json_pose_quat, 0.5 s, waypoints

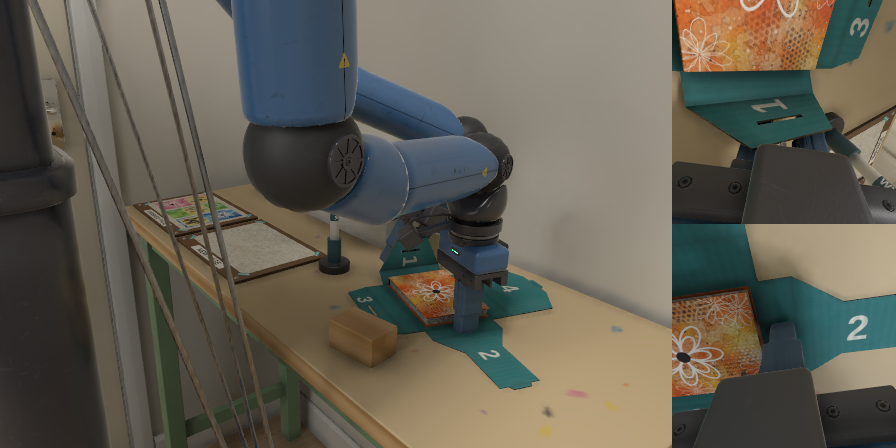R 387 -143 13, 0 0 -100, -27 -96 0, 0. L 429 51 27, -48 15 -87, -82 27 50, 23. Base. Camera -168 -605 410, 55 76 -34, 81 -59 0
{"right": {"position": [0.387, -0.143, 0.013], "rotation": [0.001, 0.991, -0.137, 0.001], "gripper": 0.000}, "left": {"position": [0.429, 0.051, 0.027], "rotation": [0.154, 0.567, -0.782, -0.209], "gripper": 0.023}, "base": [0.000, 0.000, 0.000]}

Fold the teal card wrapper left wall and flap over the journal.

{"right": {"position": [0.388, -0.143, 0.005], "rotation": [0.000, 0.991, -0.137, 0.002]}, "left": {"position": [0.425, 0.035, 0.034], "rotation": [0.143, 0.608, -0.750, -0.218], "gripper": 0.026}}
